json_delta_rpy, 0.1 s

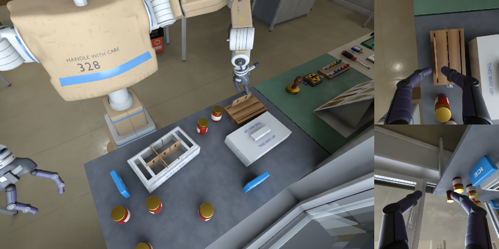R 439 -327 174, 55 15 -82, -26 96 0, 60, tips 0 -39 146, 0 38 146. L 343 518 125, 1 33 -94, 100 -3 -1, 18, tips 0 17 146, 0 -17 146. Base. Camera 750 -44 741, -49 31 -82, 51 86 2

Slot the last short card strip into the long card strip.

{"right": {"grip": 0.48}, "left": {"position": {"x": 0.0, "y": 1.8, "z": -3.0}, "rotation": {"roll": 0.3, "pitch": 0.2, "yaw": 0.3}}}
